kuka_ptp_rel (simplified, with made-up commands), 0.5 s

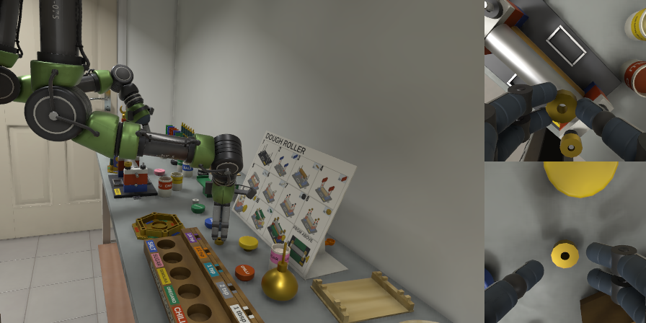R joints 25 -10 93 40 -75 96, 407 -295 41, 0 0 -100, -62 -78 0, 34, tips 0 -26 146, 12 25 147, -12 25 146. L joints 0 -18 120 33 -81 112, 392 174 159, 8 7 -99, 41 -91 -3, 15, tips 0 16 145, 12 -15 146, -12 -17 147. Torso joints 837. Base. Camera -110 -924 456, 65 71 -26, 75 -65 10

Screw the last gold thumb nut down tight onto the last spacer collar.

L: PTP_REL {A1 9.69, A2 1.94, A3 -4.62, A4 -8.20, A5 13.30, A6 16.65}
L: GRIP(0.3)
